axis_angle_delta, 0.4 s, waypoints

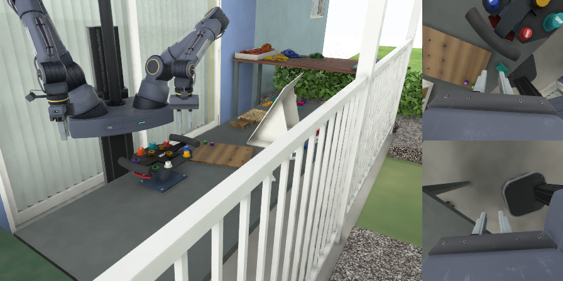R 321 -261 159, 0 0 -100, -96 28 0, 27. L 396 174 145, 1 0 -100, -46 -89 0, 27. Base. Camera 1524 -305 597, -81 43 -39, 47 88 0

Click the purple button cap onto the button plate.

right position: 0.0 0.0 0.0; rotation: -0.99 -0.16 0.06 0.1
left position: -4.7 14.1 -7.1; rotation: 0.01 0.01 1.00 20.2
base: 0.0 0.0 0.0
